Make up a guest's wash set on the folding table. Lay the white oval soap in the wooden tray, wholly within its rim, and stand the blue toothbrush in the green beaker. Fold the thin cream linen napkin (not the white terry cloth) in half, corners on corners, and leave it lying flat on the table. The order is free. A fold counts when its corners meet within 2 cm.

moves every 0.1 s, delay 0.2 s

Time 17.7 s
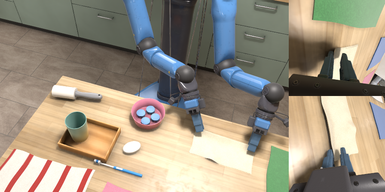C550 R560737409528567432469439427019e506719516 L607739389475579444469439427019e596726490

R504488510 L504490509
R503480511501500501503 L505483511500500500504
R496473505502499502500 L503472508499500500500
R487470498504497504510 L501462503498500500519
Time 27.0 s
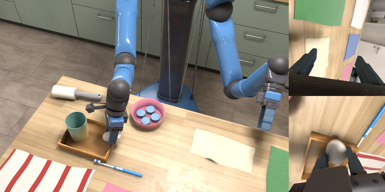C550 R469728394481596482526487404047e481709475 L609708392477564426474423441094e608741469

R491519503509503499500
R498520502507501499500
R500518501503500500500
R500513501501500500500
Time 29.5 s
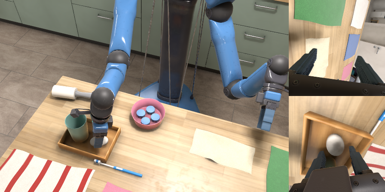C550 R458731395480598493521497402061e475704473 L609708392477564426474423441094e608741469

R508492491499508496500
R512497486499512494491
R515499482495513493500
R516499480491514494487
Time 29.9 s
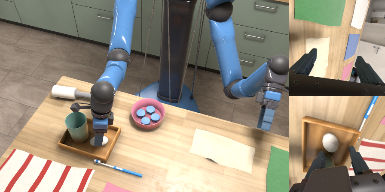C550 R461725392483598489511491401061e476700472 L609708392477564426474423441094e608741469

R516500478489514494500
R517502477489513494496
R517506477489513494500
R515509480491511495500
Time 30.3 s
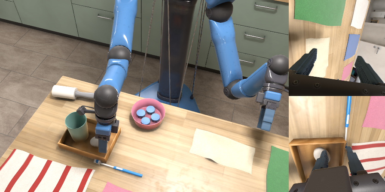C550 R468725382490597479489478403044e478695470 L609708392477564426474423441094e608741469

R510508485493508497500
R506504491496505498500
hold
R501500500499500500500
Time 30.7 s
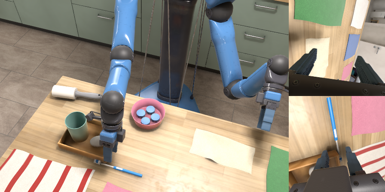C550 R474729375492595469473468409044e480694470 L609708391477564426474423441094e608741469

hold
hold
R499506498500500500491
R499515495500500500482
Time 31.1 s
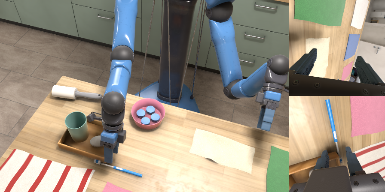C550 R474729374492595468472467410044e480695470 L609708392477564426474423441094e608741469

R498522493
R498525492
R499519494
R500510497
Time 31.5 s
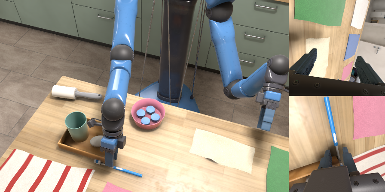C550 R473737372492595469472468410026e480693470 L609708392477564426474423441094e608741469

R500504499
hold
hold
R500503499500500500475
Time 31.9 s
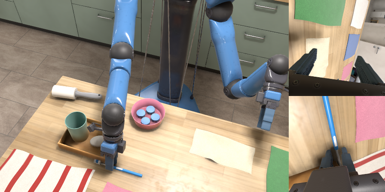C550 R473740371492594468472467410025e480690469 L609708392477564426474423442094e608741469

hold
hold
hold
hold
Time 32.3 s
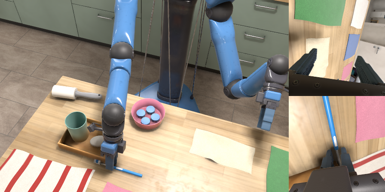C550 R473741371492595469472467410015e480689469 L609708392477564426474423442094e608741469

hold
R500500500
R500494500
R500487500
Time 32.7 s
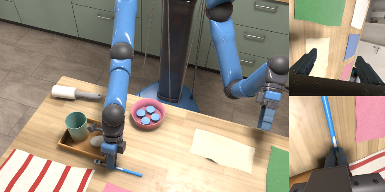C550 R473741370492594468472467410010e480690469 L609708392477564426474423441094e608741469

R500483500
R500483500
R500489500
hold
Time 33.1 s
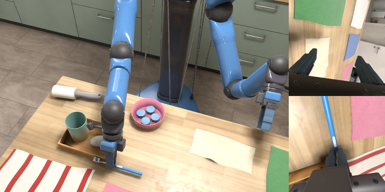C550 R473735370492594468472467410009e480689469 L609708391477564426474423441094e608741469

hold
hold
hold
R497495503501500502500
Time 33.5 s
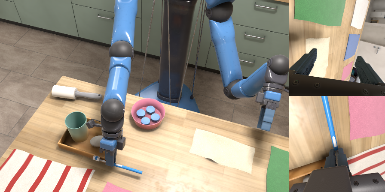C550 R473734370492594468472467410009e480687468 L609708392477564426474423441094e608741469

R493491507502500506500
R488485511503500510500
R484480514504500514500
R482476516505500517500
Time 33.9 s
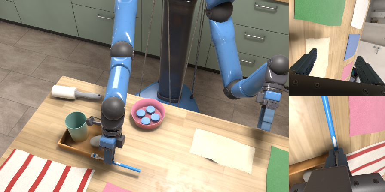C550 R471731372486594470474467409009e480688468 L609708392477564426474423441094e608741469

R480474517506500518500
R480474518506501518500
R480474517506500518500
R480474517506500518500
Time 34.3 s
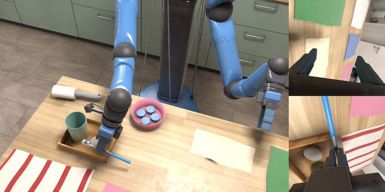C550 R463720379463590477482469407009e483691469 L609708392477564426474423441094e608741469

R480473518506501518500
R480473518506500518500
R480472517506500518500
R481472517505500518500
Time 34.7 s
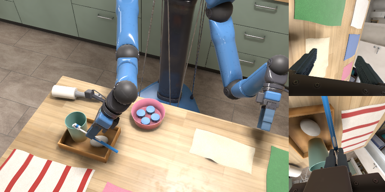C550 R454709386441579484490473404009e486693470 L609708392477564426474423441094e608741469

R481472517505500518500
R481472517506501518500
R481472517506501518500
R482471516505500518500
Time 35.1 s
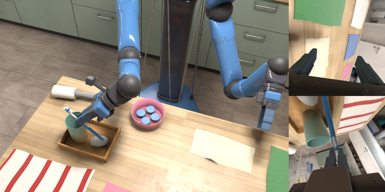C550 R446697394422561490496479402009e487697471 L609708392477564426474423441094e608741469

R482472516505500518500
R483473516505500517500
R484474515505500516500
R488480511504501512500
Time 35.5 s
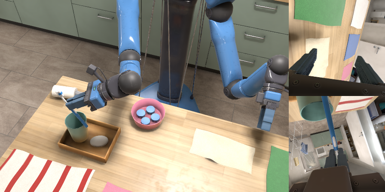C550 R438685401408539494501487401009e488702472 L609708392477564426474423441094e608741469

R493488507503501508500
R497494503
R499498501
hold
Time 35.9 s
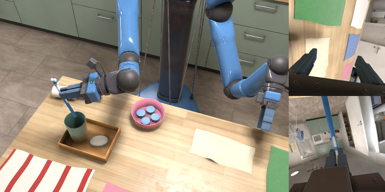C550 R434677405403525496502493400009e487706474 L609708392477564426474423441094e608741469

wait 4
R499500500
hold
hold
hold
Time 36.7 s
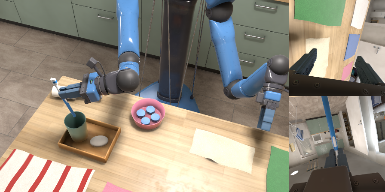C550 R433677405403525496502492400009e487706474 L609708392477564426474423441094e608741469

R500508501
R500517501
R499528500
R498536500
R499540500
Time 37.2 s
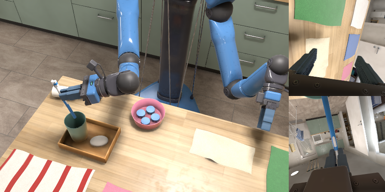C550 R433681405403525496502492400009e487709475 L609708392477564426474423441094e608741469

R501539500
R502535500
R501530500
R501520500
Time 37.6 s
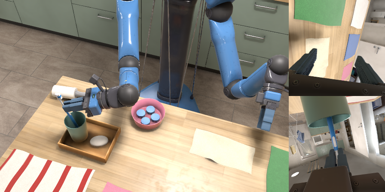C550 R433697405403525496502492400009e486717479 L609708392477564426474423441094e608741469

R500511500
R500504500
hold
hold
